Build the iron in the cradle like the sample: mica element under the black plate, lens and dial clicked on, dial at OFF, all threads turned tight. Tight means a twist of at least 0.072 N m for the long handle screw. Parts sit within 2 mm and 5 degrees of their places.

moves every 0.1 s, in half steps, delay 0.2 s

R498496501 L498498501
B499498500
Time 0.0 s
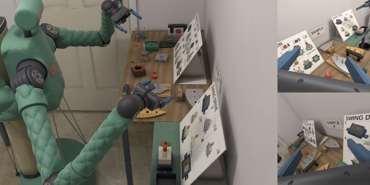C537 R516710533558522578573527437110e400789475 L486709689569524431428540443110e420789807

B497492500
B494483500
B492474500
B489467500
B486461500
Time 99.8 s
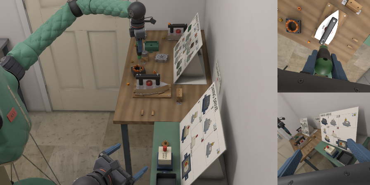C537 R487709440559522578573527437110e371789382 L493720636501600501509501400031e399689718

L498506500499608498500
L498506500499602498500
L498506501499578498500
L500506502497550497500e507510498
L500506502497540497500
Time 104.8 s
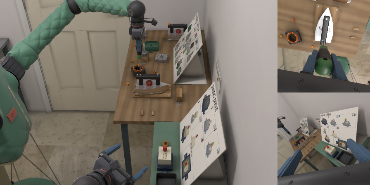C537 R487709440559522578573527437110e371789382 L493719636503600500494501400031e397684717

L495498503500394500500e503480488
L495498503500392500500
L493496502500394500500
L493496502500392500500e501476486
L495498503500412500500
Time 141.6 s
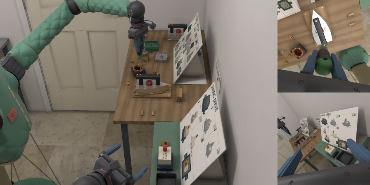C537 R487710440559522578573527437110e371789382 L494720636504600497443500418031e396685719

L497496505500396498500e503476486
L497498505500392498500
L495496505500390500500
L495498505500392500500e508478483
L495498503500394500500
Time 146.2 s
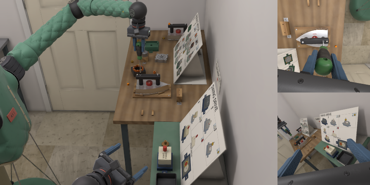C537 R487709440559522578573527437110e371789382 L492721635497600496408499538031e400692718

hold
hold
hold
hold
L498500501
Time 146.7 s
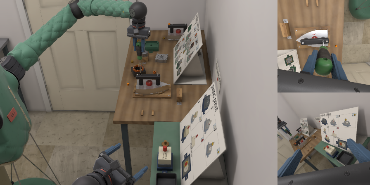C537 R487709440559522578573527437110e371789382 L493721635497600496407499536031e400692718

L498502501500504500500
L498504501500520500500
L497504503500536500500
L497504503498544500500
L497504503498544500500
L498504501500528500500
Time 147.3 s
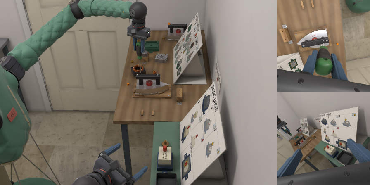C537 R487709440559522578573527437110e371789382 L492721635497600496415499552031e400693718

L498504501500510500500
hold
hold
L497504503500512500500
L497504503500524500500e508500494
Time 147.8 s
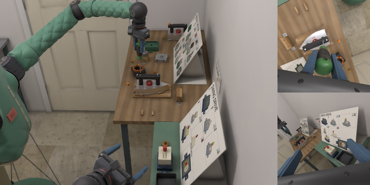C537 R487710440559522578573527437110e371789382 L492721635496600497425499566031e401694718

L497504503500528500500
L498504501500528500500
L498504501500518500500
hold
L499504504498502500500
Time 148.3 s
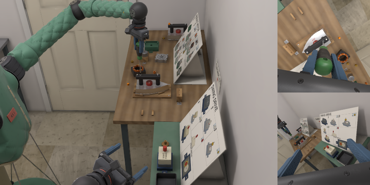C537 R487709440559522578573527437110e371789382 L492721635495600498440499580031e401694718

hold
hold
L498504501500510500500
L498504501500520498500
L497504503500524500500
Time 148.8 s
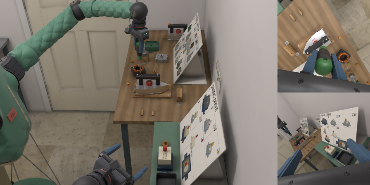C537 R487709440559522578573527437110e371789382 L492721635495600498442499581031e402694718

L497504503498522500500
L497504503498514500500
hold
hold
hold
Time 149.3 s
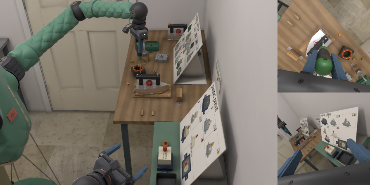C537 R487709440559522578573527437110e371789382 L492721635495600499456499590031e402695718

L498492501
L500482502500494500500
L502478500500454498500e504488493
L504486499500410498500e502482492
L510494500500392500500e504484491
L520498501498386500500e507486489
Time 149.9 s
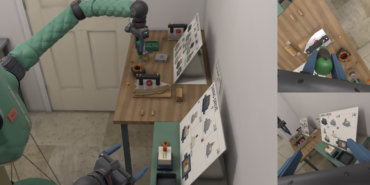C537 R487710440559522578573527437110e371789382 L493718635495600498436499577031e402693717

L525498500500388498500e510486486
L527500500500388498500e513484483
L531496499500388498500e515480479
L533494502500388498500e518482478
L531498501500390498500e521482474
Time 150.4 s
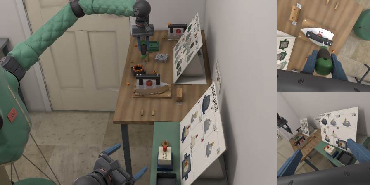C537 R487710440559522578573527437110e371789382 L499719635500600495402499480031e402688716

L533498500500388500500e521480472
L533496500500388500500e524478469
L531498501500388498500e525478467
L529496501500386498500e523478466
L524496502500386500500e526478463
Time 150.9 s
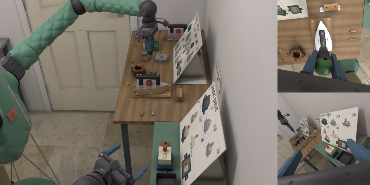C537 R487709440559522578573527437110e371789382 L508718634504600498460499408031e405682710

L520498503500388500500e523478465
L516498502502386500500e523478465
L510496502502388500500e521478466
L503498503500390498500e515480471
L499500504500386498500
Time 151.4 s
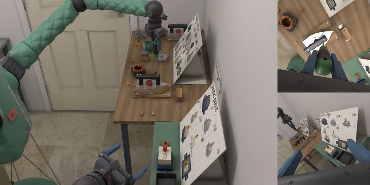C537 R487709440559522578573527437110e371789382 L516719634503600504569501428031e408675703

L496500501500392500500
L496500501500436500500
L497498503500478500500
hold
hold
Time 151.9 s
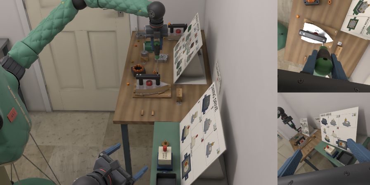C537 R487709440559522578573527437110e371789382 L516719634500600505600500502031e408670699

L498498501
hold
hold
L499498506
L498500508
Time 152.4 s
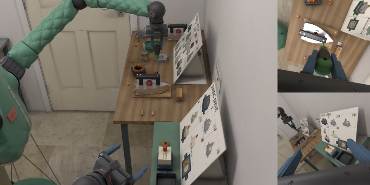C537 R487710440559522578573527437110e371789382 L516719634500600505600500502031e408670699

L498506508
L499512506500510500500
L499514504500550500500e516514496
L501514502502590500500e515522499
L503514503502608500500e516530502
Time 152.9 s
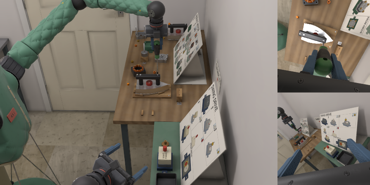C537 R487709440559522578573527437110e371789382 L516719635500600504600500494031e408671700

L503514503502612500500e516534504
L501514502500612500500e515532506
L500514500500612498500e513532507
L500514500500610498500e513534505
L500514500500610498500e516534504
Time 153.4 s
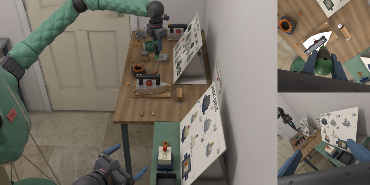C537 R487709440559522578573527437110e371789382 L517719635503600502548500412031e409676703

L500514500500610500500e516534504
L498514500498612500500e516532502
L498514500498612500500e514532501
L496514499499612498500e519534498
L496514499498612500500e517532498
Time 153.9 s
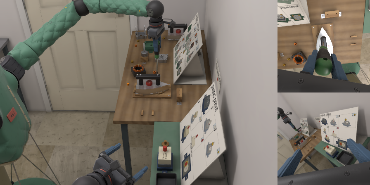C537 R487710440559522578573527437110e371789382 L517719634504600498450500414031e410682705

L496514499498614500500e517530496
L496514499498610500500e518528494
L496514501498612500500e520530493
L495514503498610501500e520528493
L495514503498604501500e518526492
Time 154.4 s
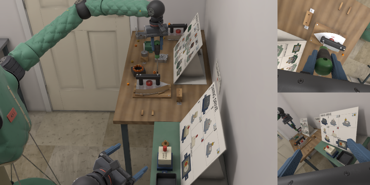C537 R487710440559522578573527437110e371789382 L516719634500600496400500500031e412687705

L495514503498576501500e516520492
L498514501498552501500
L498514501500540502500
L496514501500538502500
L496514501500538502500
